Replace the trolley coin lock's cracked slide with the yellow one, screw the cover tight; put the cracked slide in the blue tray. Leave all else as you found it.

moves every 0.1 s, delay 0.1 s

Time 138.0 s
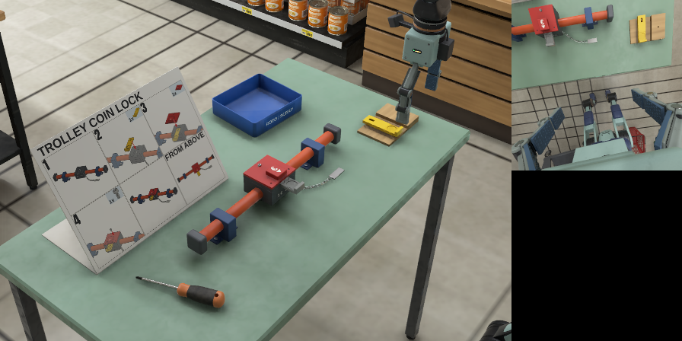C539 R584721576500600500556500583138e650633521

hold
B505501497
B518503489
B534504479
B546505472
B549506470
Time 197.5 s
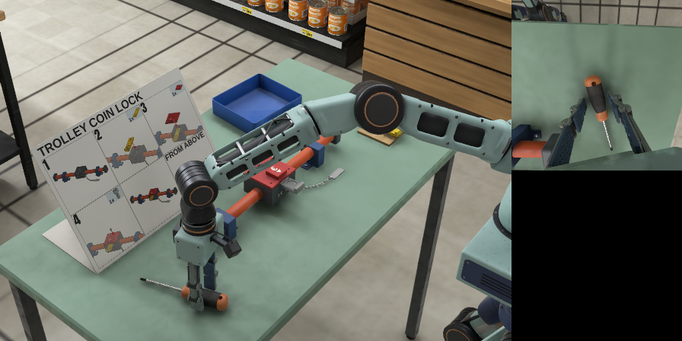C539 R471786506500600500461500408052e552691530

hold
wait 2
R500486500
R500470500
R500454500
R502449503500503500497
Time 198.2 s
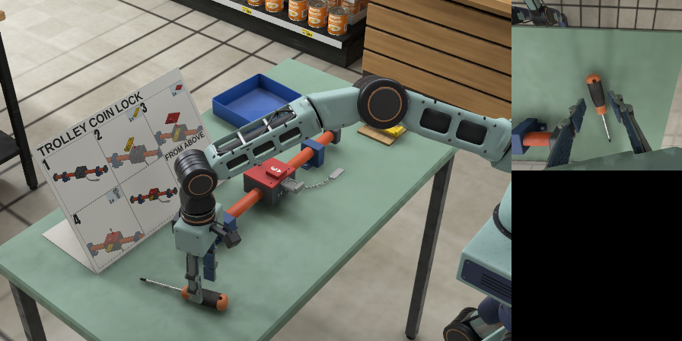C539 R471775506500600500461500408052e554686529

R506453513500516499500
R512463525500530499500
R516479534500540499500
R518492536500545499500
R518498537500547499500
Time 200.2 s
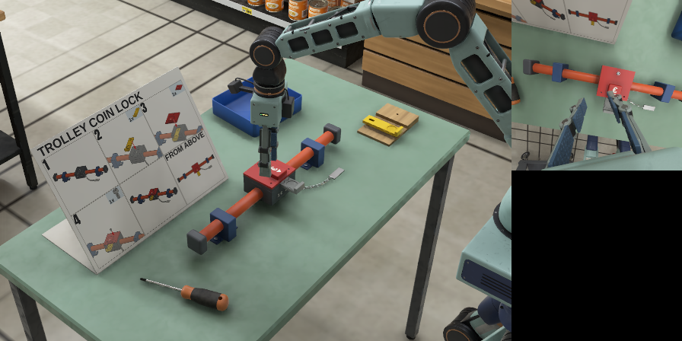C539 R508755579500600500542500591049e582653545

R511499521500527500500
R509499517500521499500
R505500510501512499500
hold
hold
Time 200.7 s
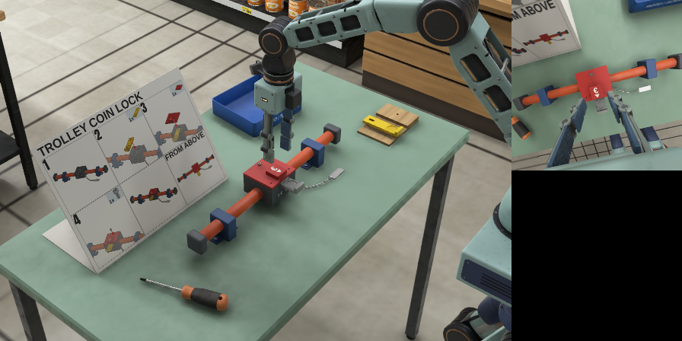C539 R511755585500600500565500576049e583653546

hold
R500512500
R499524500
R499528500
R500523501
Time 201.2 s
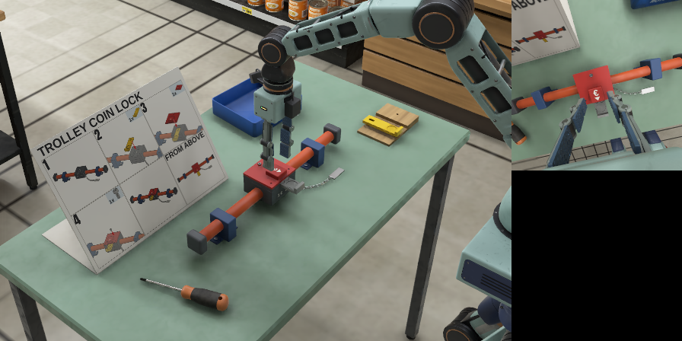C539 R511763585501600500564499576049e580655546

R501518500
R500513500
R500506500
R500502500
R500500500
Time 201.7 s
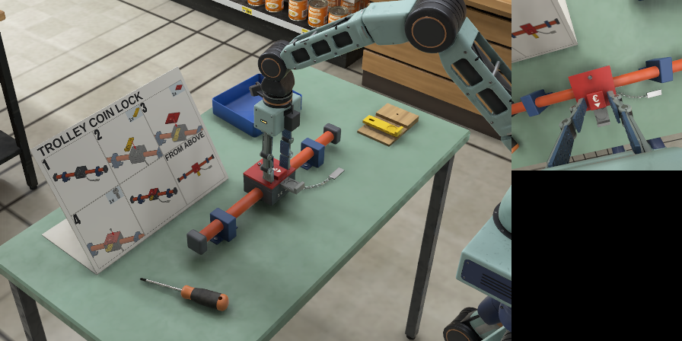C539 R511768585500600500564500576049e578657547

R500500500500500500480
hold
hold
hold
hold
hold
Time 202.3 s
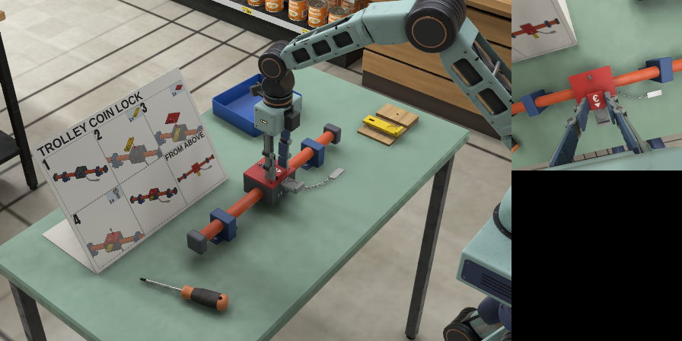C539 R511768585500600500564500576035e578657547

R500500500500500500493
R500500500500500500504
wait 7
R500487497
R501476490
R504477475
R508487460
R508494452
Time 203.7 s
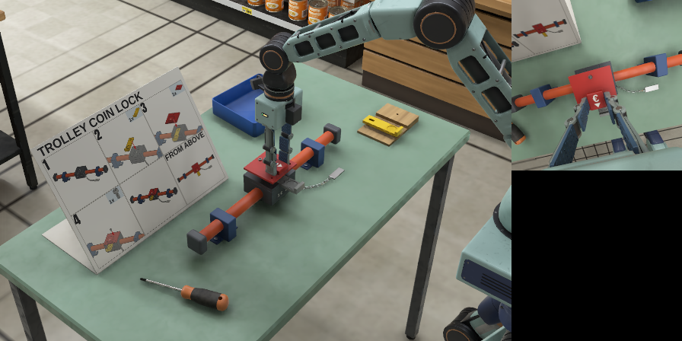C539 R512761577500600500564500576035e584651541

R509498449
R509500450
R509502451499500500500
R507513459
R505527468
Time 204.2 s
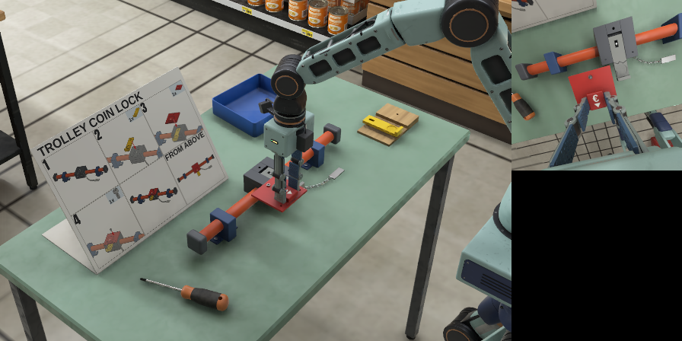C539 R517762549500600501564500576035e589645531

R502535484e485509493
R501537495
R501534500
R500527500
R500520500
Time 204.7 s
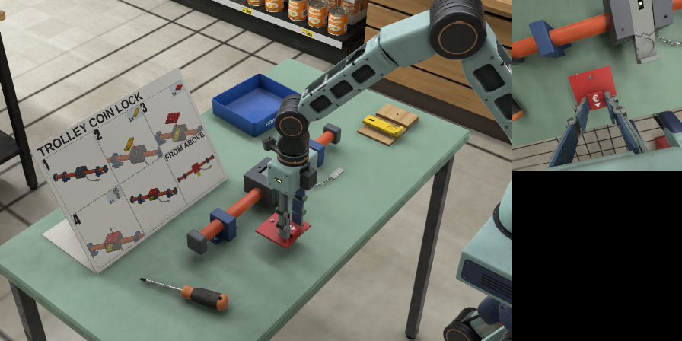C539 R517779545500600500564500576035e581651530

R500515500
R500507500
hold
R500500500
hold
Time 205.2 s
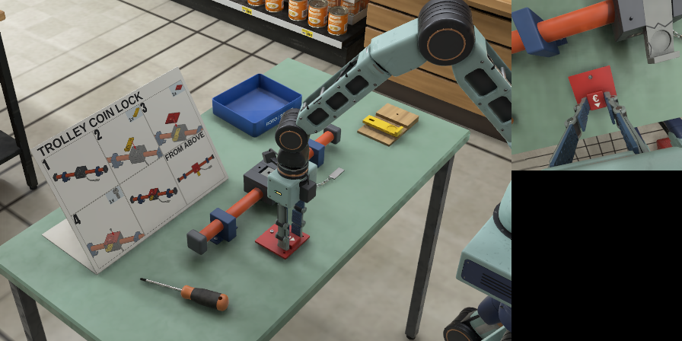C539 R517784544500600500564500576035e579653530

hold
R500501500
R500503500
R500505500
R500505500
R500504500
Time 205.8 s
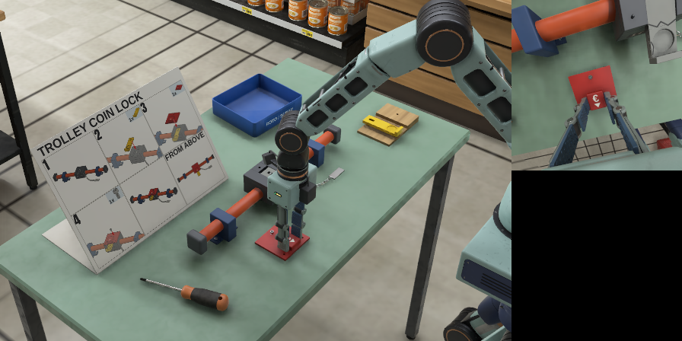C539 R517786545500600500564500577035e578654530

R500504500
R500500500
hold
hold
hold
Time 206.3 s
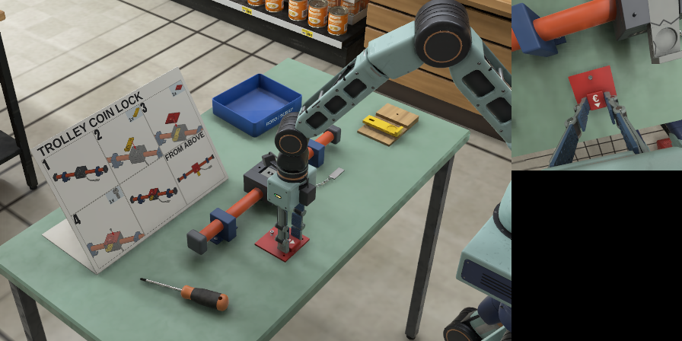C539 R517786544500600500564500577035e577654530

hold
hold
R500500500500500500513
hold
hold
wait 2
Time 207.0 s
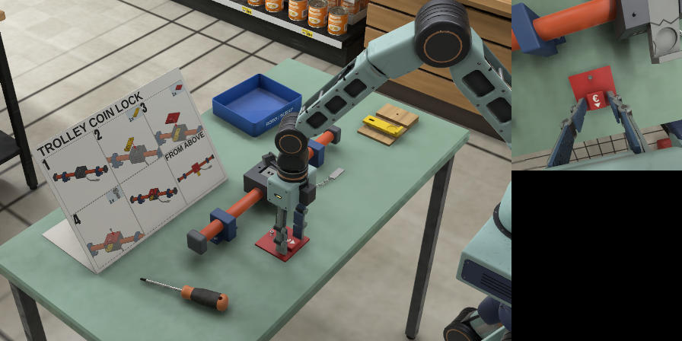C539 R517786544500600500564500577048e577654530

hold
R500486500
R500471500
R500458500
R501453502500500500497
R501453510502500503500
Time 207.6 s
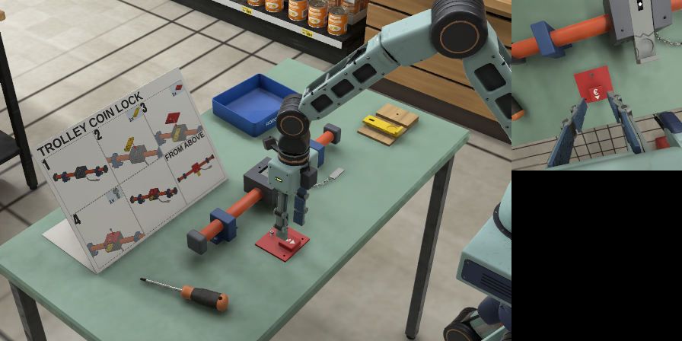C539 R517767545499600500564500577045e586647529

R502460521506500506500
R504477536510500510500
R505492548512500514500
R505499552513500516500
R505501547512500515500
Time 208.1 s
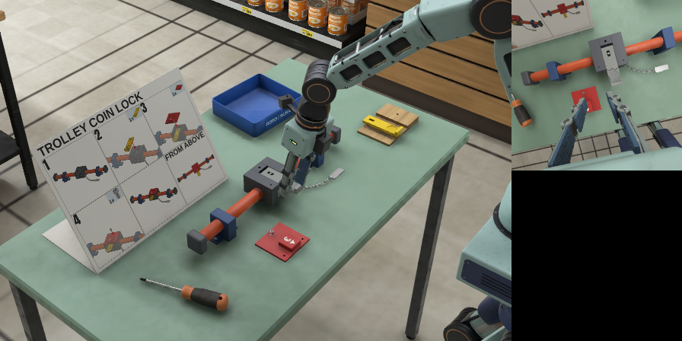C539 R520759567476595520564500577045e601639529

R504510536510500512500
R502518525507501508500
R501523513504501504500
R500523504
R500519500501500500500
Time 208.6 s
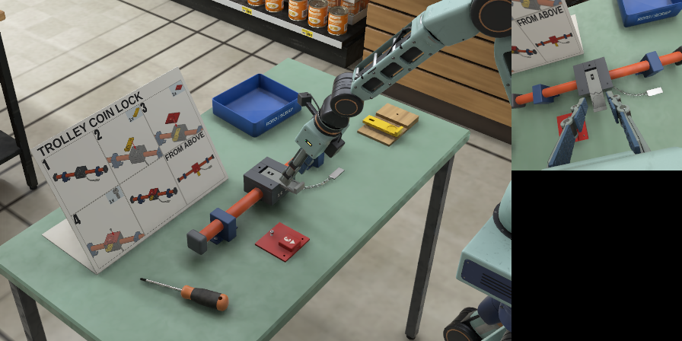C539 R521769576467590528565500576045e598640530

R500514500
hold
R500502500500500500481
R500500500
hold
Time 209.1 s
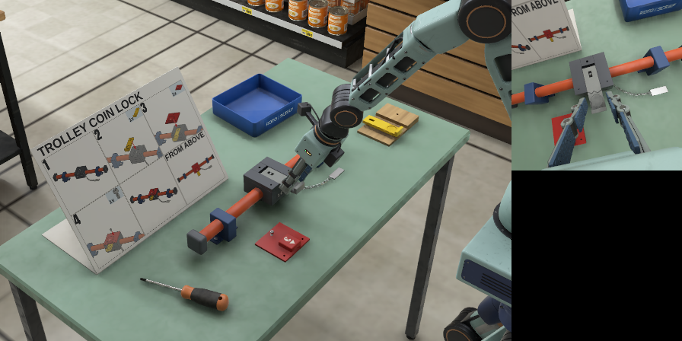C539 R521771576467590528565500576031e595642529

hold
hold
hold
R500500500500500500494
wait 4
R500486501
R499473506
R497473522500501500500
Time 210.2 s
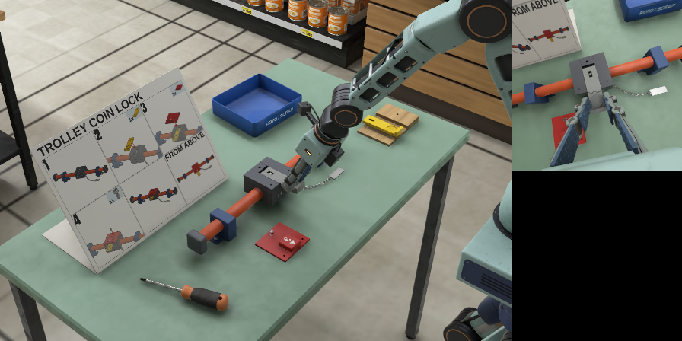C539 R521765577467590528565500576031e599640530

R494484539
R491494549500502500500
R491500553500503500500
R491503554
R491504555500502501500
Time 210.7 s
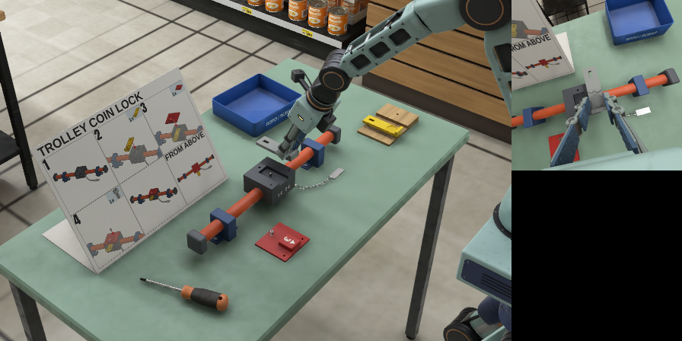C539 R517762600469590529567500574031e595644544

R491503556501503501500
R491503555501503501500
R491503555
R491503556500502501500
R491503555500502501500
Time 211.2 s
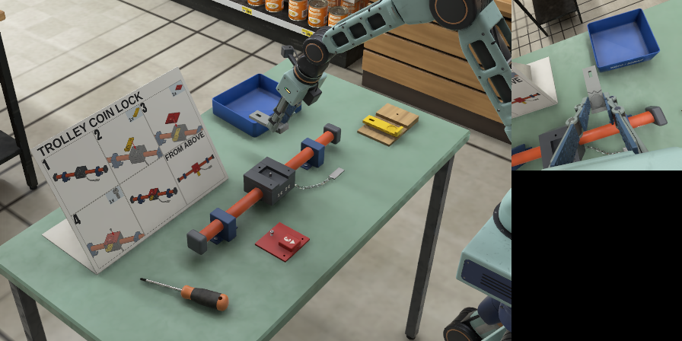C539 R512764633470590530571500571031e589654562

R491503553501502501500
R491503553501503501500
R491504554501503501500
R491507552501502501500
R492512547501502501500
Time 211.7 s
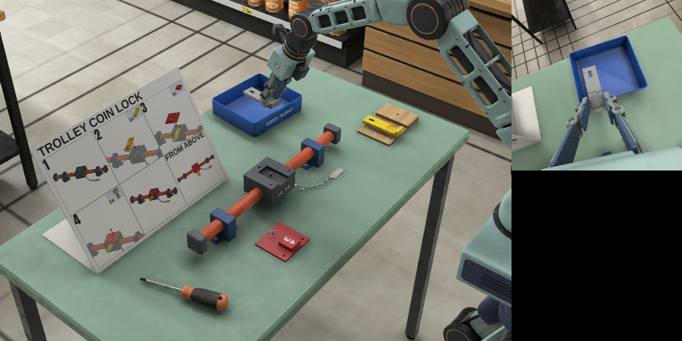C539 R508766659471590531573500568031e584672579

R494522531
R497530515
R498531505
R500527501501500500500
R500521499
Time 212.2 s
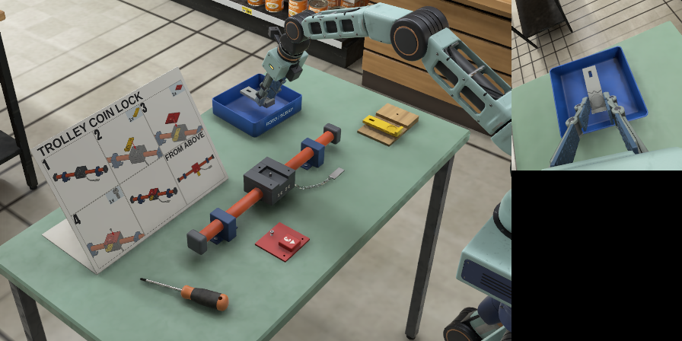C539 R507780671471590532574500567031e581686586

R500515499
R500508499
hold
hold
hold
hold
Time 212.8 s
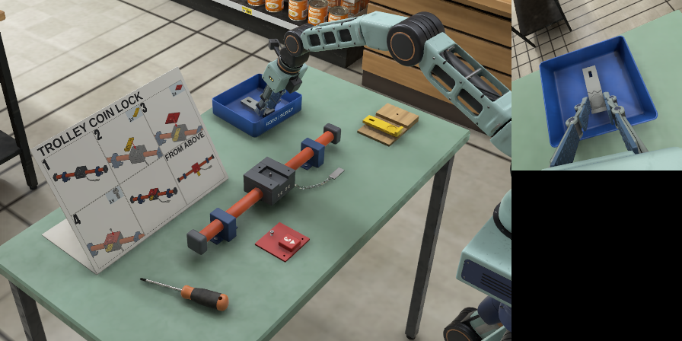C539 R507784671471590532574500567031e581688587

R500501500
R500504500
R500505500
R500505500
R500505500
R500507500
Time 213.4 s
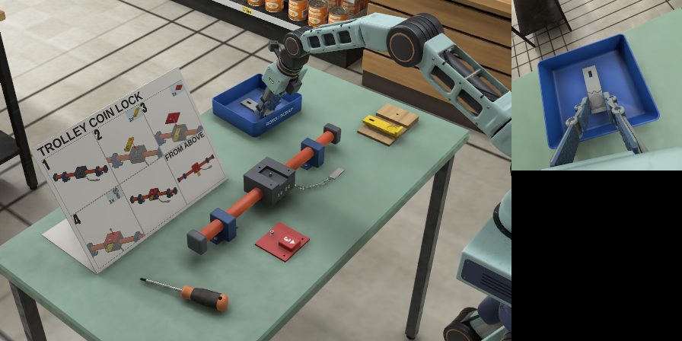C539 R507786671471590533574500567031e580689587

R500500500
hold
hold
hold
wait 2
R500500500500500500514
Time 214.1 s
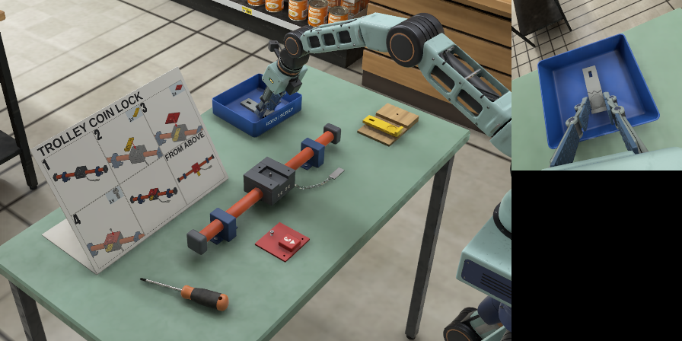C539 R507786671471590532574500567031e580689587

hold
hold
hold
hold
hold
R500485500
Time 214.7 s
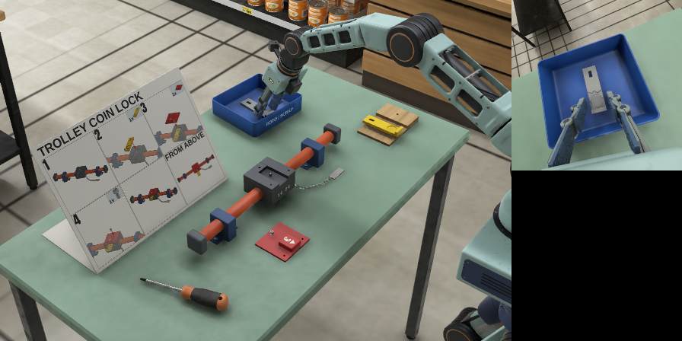C539 R507786671471590532574500567045e580689587

R500469500
R500453500
R503447499499500499504
R518450495498499497500
R536462491496498495500
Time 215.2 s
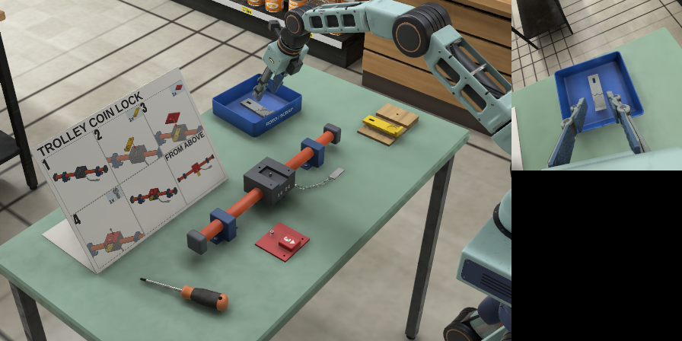C539 R508765670471590532574500567048e585677583

R550480488494498494500
R558493486493497493500
R562501484493497492500
R562501484493497492500
R562502484493497492500
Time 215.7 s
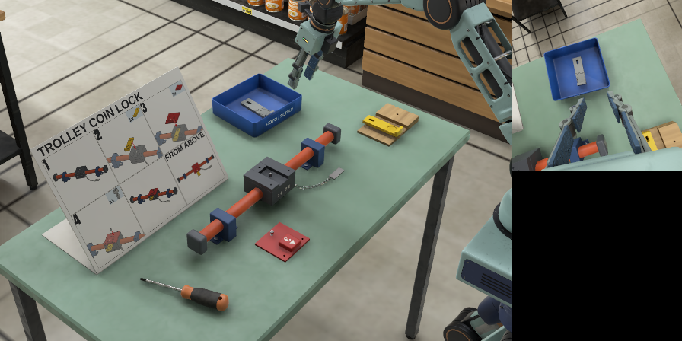C539 R539757662482596520570498571049e599660579

R563502485492497492500
R563502484492497492500
R562501484492497492500
R559501485493497492500
R555504487493497493500
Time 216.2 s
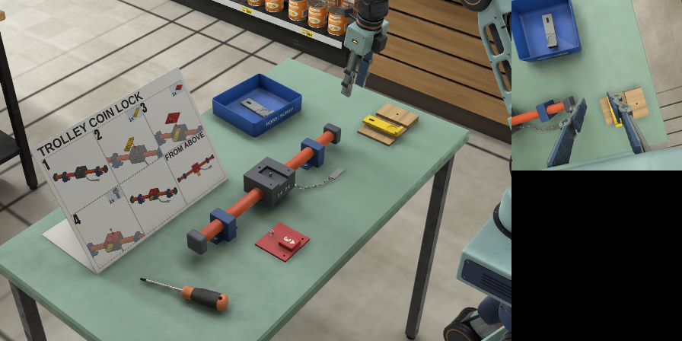C539 R569757654493599508567499575049e612652576

R546512489494497494500
R535521491495498495500
R519526495
R507526498
R501517500
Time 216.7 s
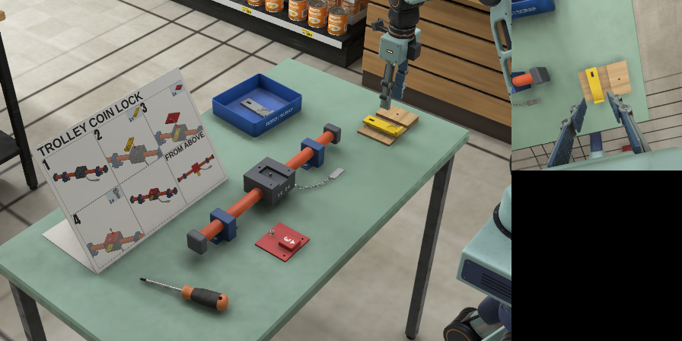C539 R587767649500600500564500577049e615652579

hold
hold
hold
R501513498
R501526497500501500500
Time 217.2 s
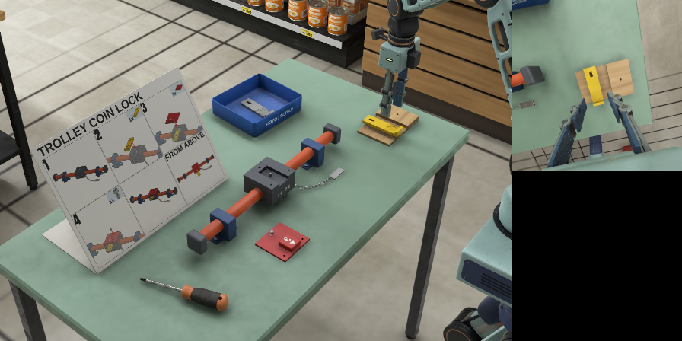C539 R588773648500600500564500577049e615653580

R501530497
R501525498500501500500
R501520499
R500514500
R500507500
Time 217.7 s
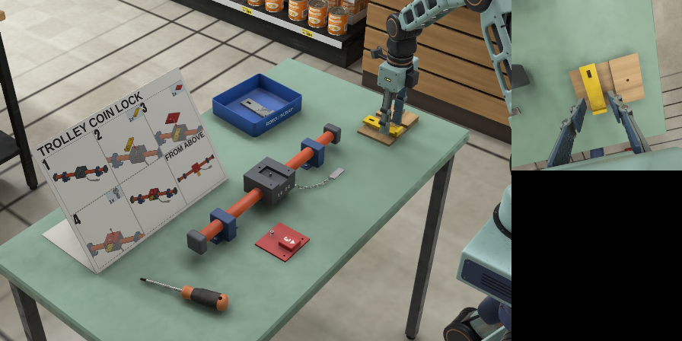C539 R588784648500600500565500576049e613658584

hold
hold
R500500500500500500476
hold
hold
hold
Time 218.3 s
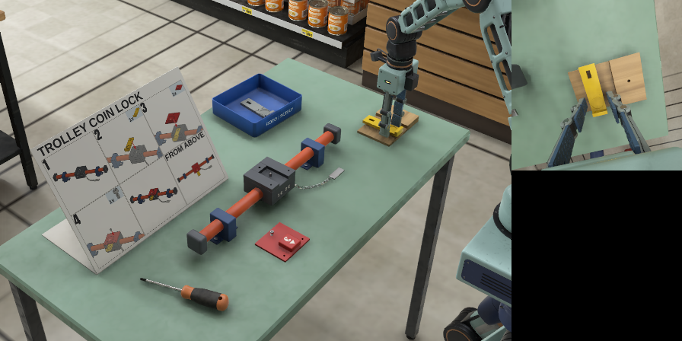C539 R588784648500600500565500576031e613658584

hold
hold
R500500500500500500493
R500500500500500500504
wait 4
R500485500
R499469500
R499456500
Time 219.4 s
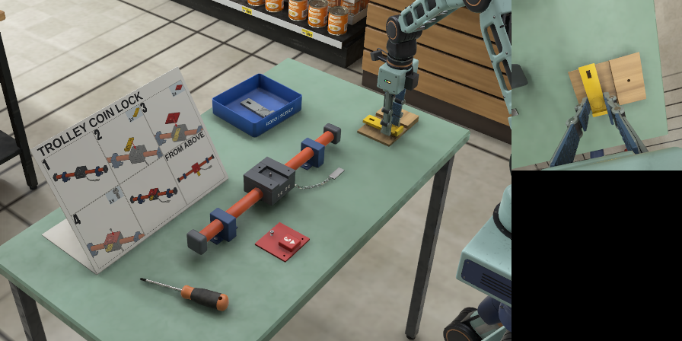C539 R588778648500600500565500576031e614655582

R497452497
R485460484
R471474470
R461487461
R458496458
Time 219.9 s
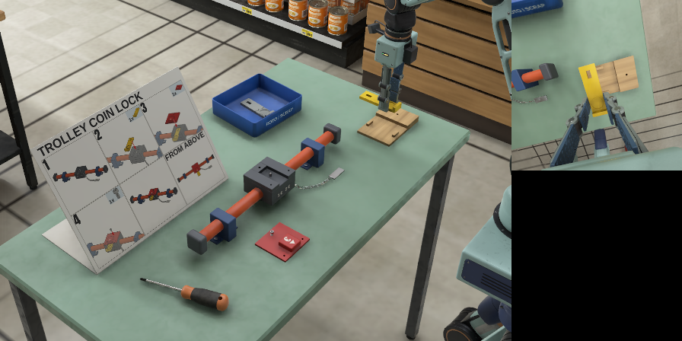C539 R579760639500600501565499576031e613647569

R457500456
R458501456
R458500457
R459500458
R459500457
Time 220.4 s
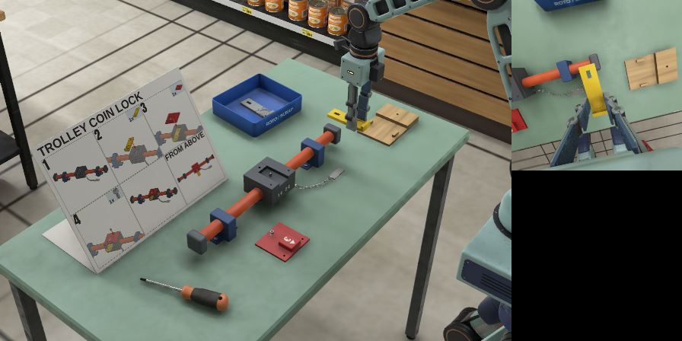C539 R554760614500600501565499576031e606644559

R459500457
R458500456
R459500458
R461500460499499500500
R464500464
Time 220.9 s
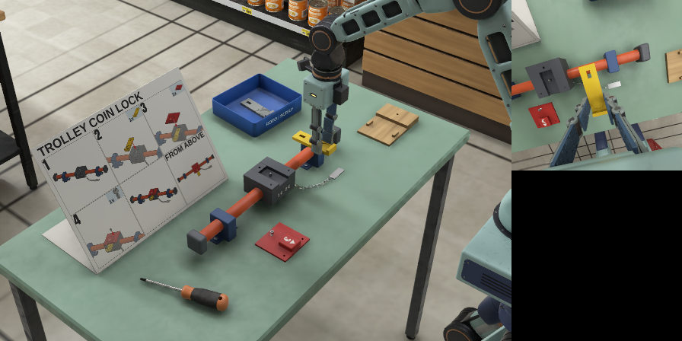C539 R533760593501600501565499576031e596646553

R469503468
R474506473
R482512481
R489518489
R495518495
